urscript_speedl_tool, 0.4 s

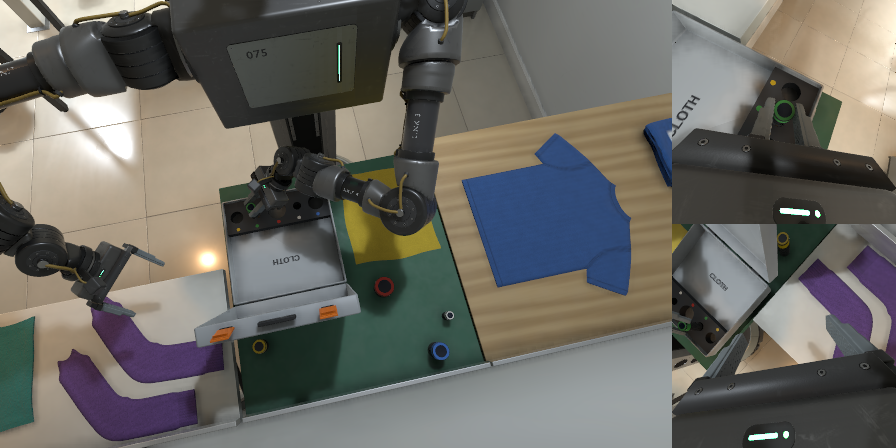R -434 805 103, 46 86 -20, -40 0 -92, 110. L -243 947 339, -63 70 -32, -45 0 89, 26. Base. Camera 1008, -1 96 29, 100 1 0

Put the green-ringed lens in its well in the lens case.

speedl(in_tool([0.000, 0.000, 0.000, 0.00, 0.00, 0.00]), a=5) # right
rq_move(0) # right
speedl(in_tool([-0.016, 0.000, 0.017, 0.00, 0.00, 0.00]), a=5) # left
rq_move(211) # left
set_base([0.000, 0.000, 0.000])
